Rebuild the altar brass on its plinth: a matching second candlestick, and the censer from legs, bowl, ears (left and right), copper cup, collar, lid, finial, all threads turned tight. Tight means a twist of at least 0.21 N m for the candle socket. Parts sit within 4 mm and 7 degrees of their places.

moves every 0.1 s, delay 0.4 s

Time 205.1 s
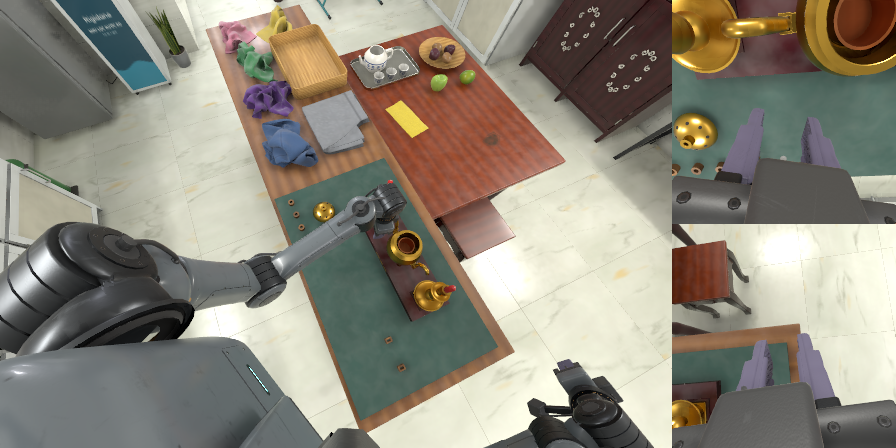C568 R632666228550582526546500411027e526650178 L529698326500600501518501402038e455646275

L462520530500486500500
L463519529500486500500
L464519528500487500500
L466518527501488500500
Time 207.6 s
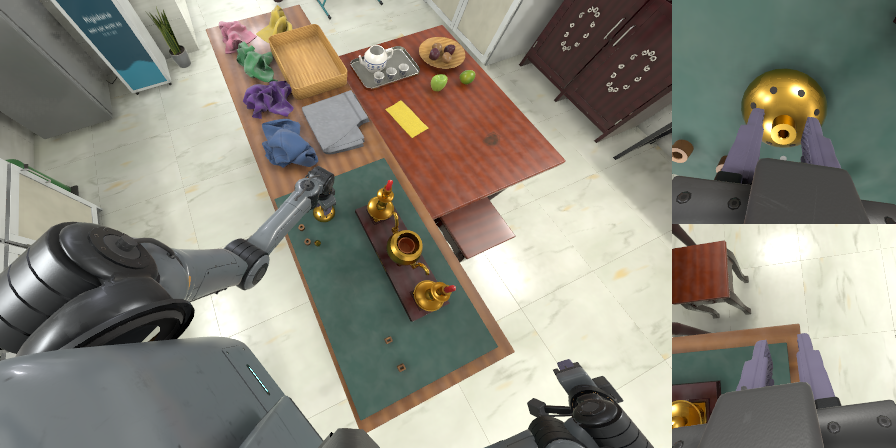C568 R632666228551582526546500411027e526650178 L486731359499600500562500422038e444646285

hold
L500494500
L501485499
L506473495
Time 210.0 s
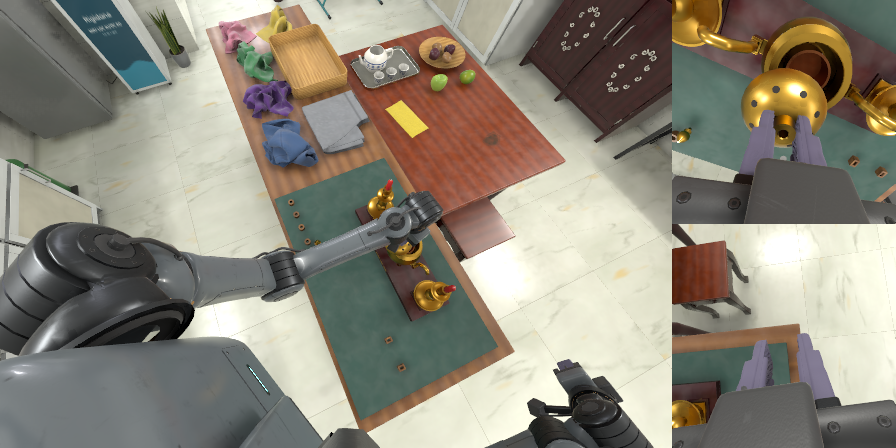C568 R632666228551582526546500411027e526650178 L550689314499600500562501422020e466642277

hold
L500500501
hold
L500499500
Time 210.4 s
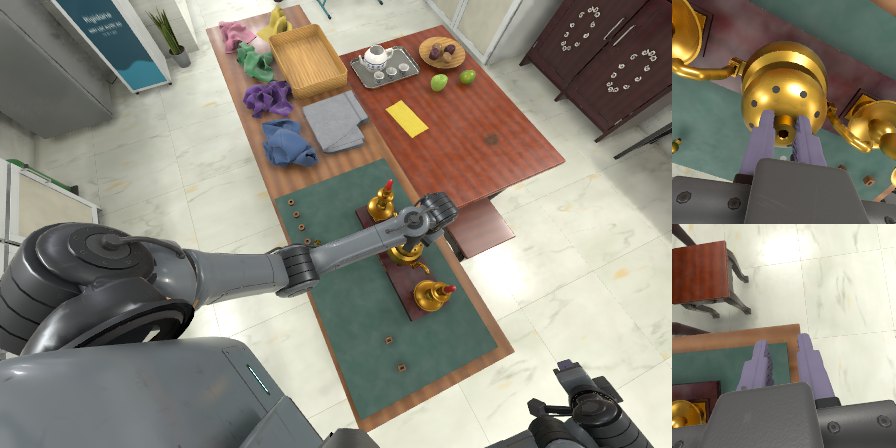C568 R632666228550582526546500411027e526650178 L558691314499600500562500422020e475637279

hold
hold
hold
L500504501
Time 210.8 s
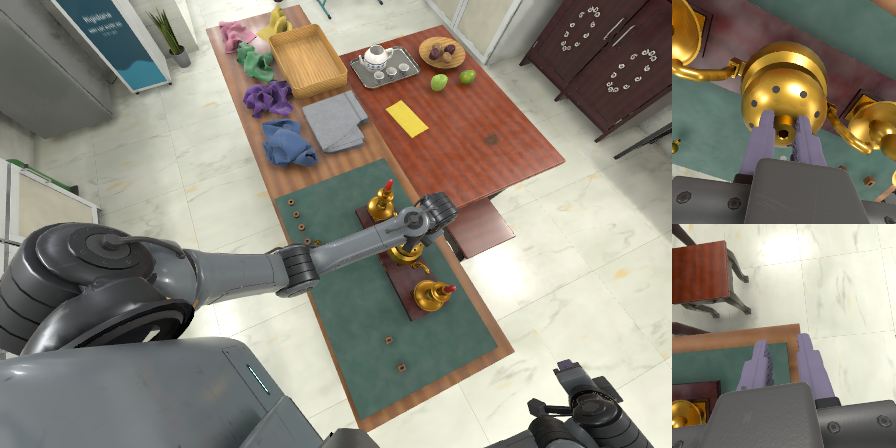C568 R632666228550582526546500411027e526650178 L558691315499600500562500422020e475637279

L500508501
L501509501
L501508501
hold
hold
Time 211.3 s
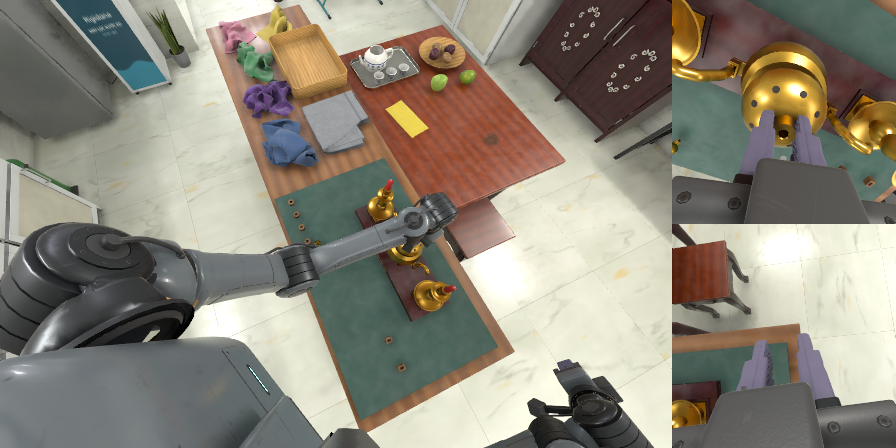C568 R632666228550582526546500411027e526650178 L558692315499600500562500422020e475637279

hold
L500500500500500500512
hold
hold
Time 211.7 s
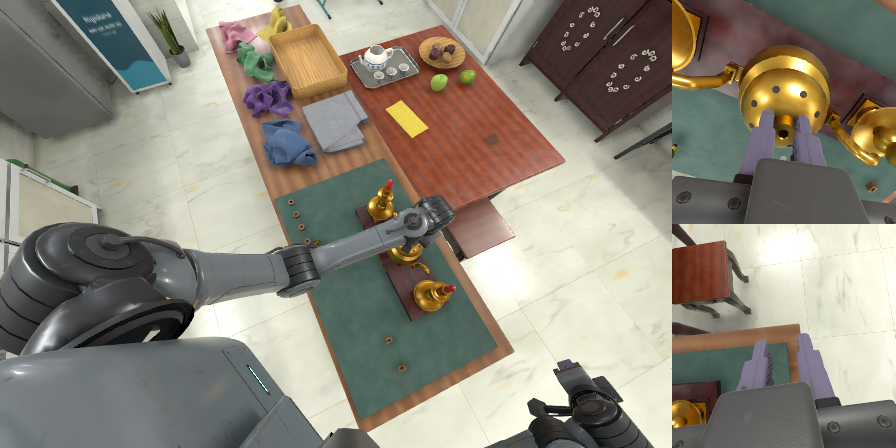C568 R632666228550582526546500411027e526650178 L558696315499600500562500422020e475637279

hold
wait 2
L499497500
L499491500
L493488501
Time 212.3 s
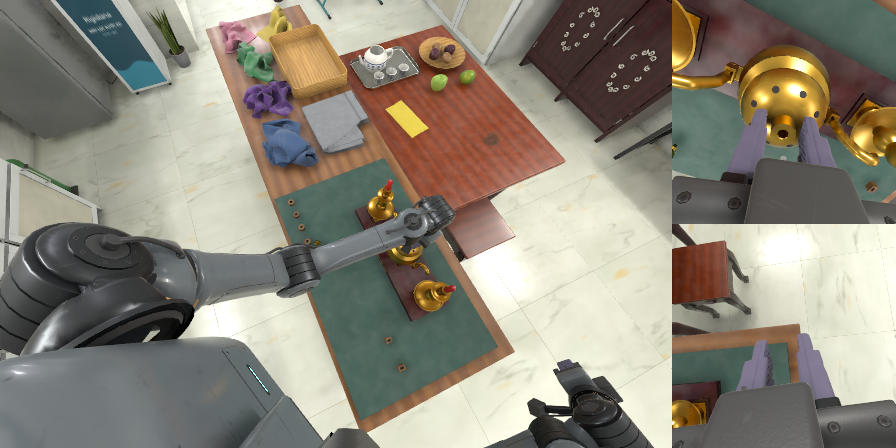C568 R632666228550582526546500411027e526650178 L558696315499600500562500422032e475637279

L481489502
L466495504500501500500
L455505505500503501500
L451513506500505501508
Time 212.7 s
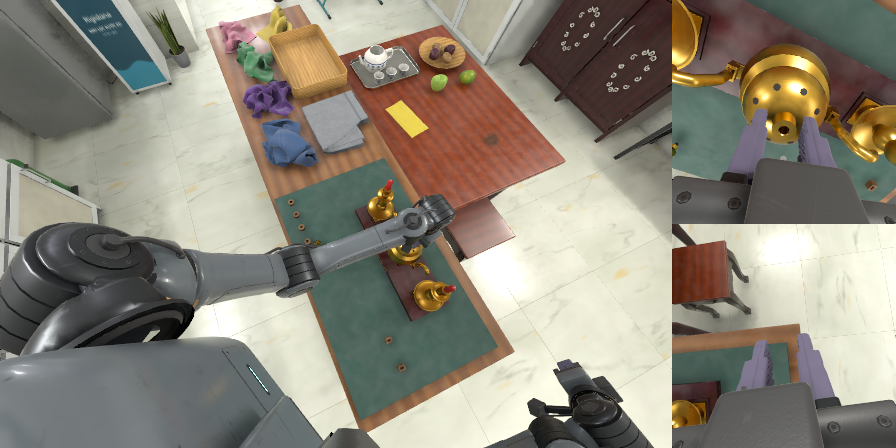C568 R632666228550582526546500411027e526650178 L558694315499600500562500422032e475637279

L452518506500505500500
L453522506500505500500
L454524506500505500500
L454524506500506500500
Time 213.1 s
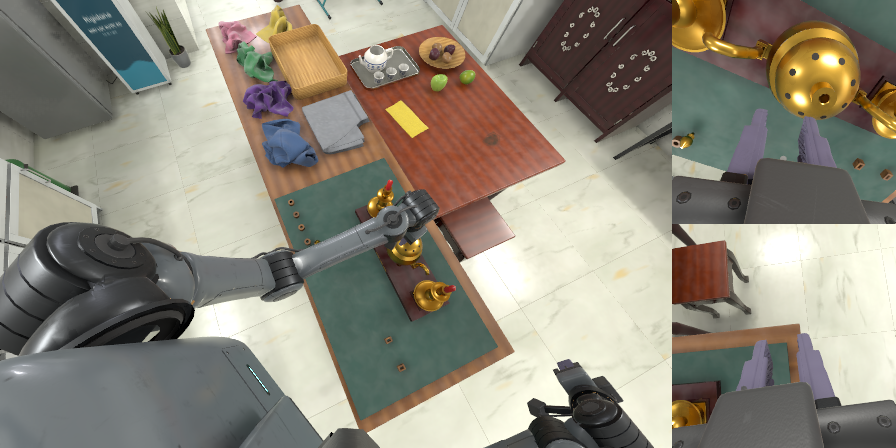C568 R632666228550582526546500411027e526650178 L544692317499600500560501420032e463643277

L454524506500506500500
L454525505500505500500
L454525505500505500500
L454524505500505500500
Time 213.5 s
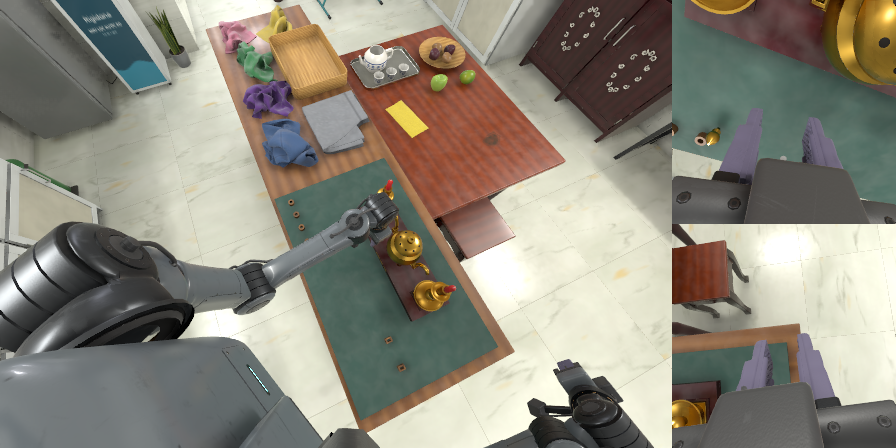C568 R632666228550582526546500411027e526650178 L523701319500600500554500416040e447648270

L455524506500505500500
L460522505500504500500
L466518504500503500500
L476513503
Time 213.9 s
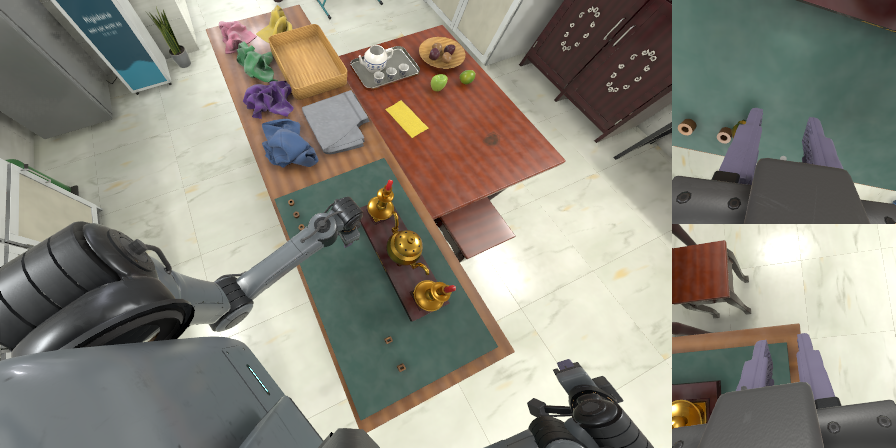C568 R632666228550582526546500411027e526650178 L502712322500600500546500411040e435650262

L486508502
L494503501
L498501501
hold
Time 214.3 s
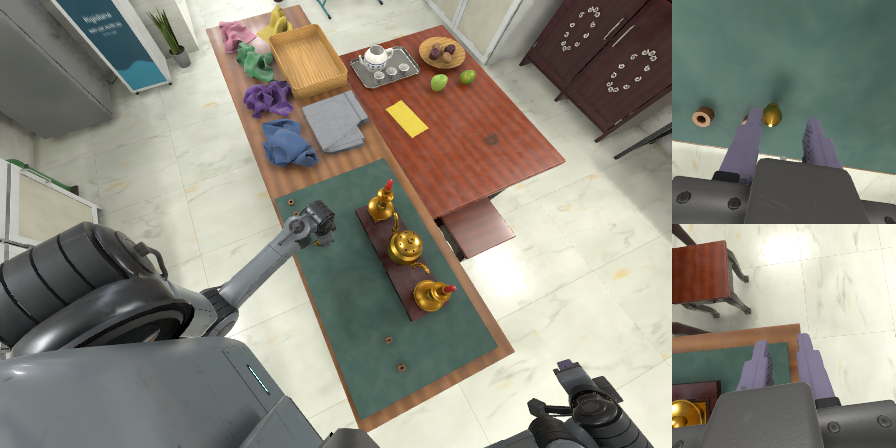C568 R632666228550582526546500411027e526650178 L485721324500600500541500409040e428650256

L500500500
hold
hold
L500506500
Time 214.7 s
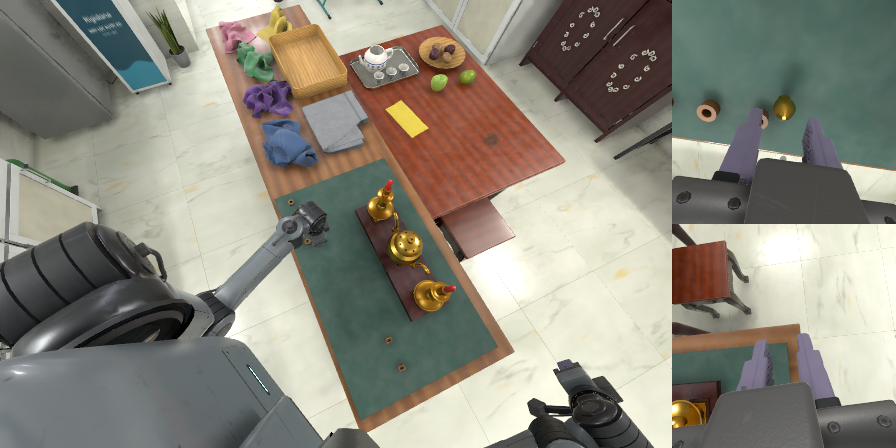C568 R632666228550582526546500411027e526650178 L481724324500600500541500409040e427649254

L500512499
L500518499
L500522500
L500518500
L501510500501501500460
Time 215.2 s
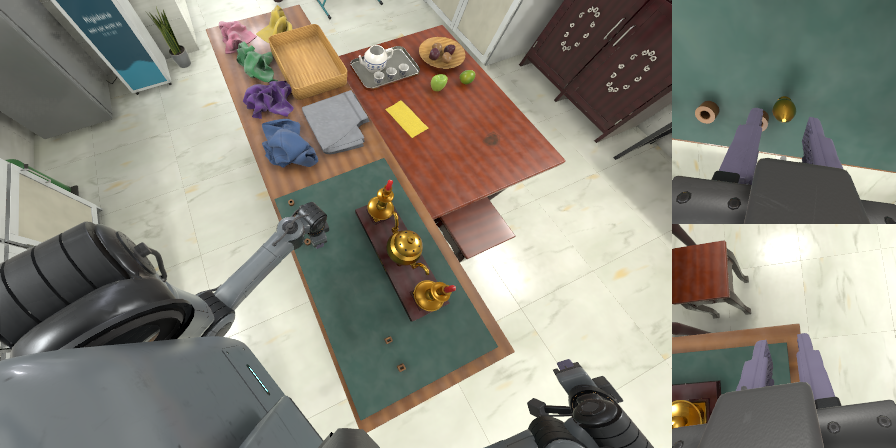C568 R632666228550582526546500411027e526650178 L480725324500600500541500409040e427649255

L500505500
L499502500500500500500
L500501500
hold
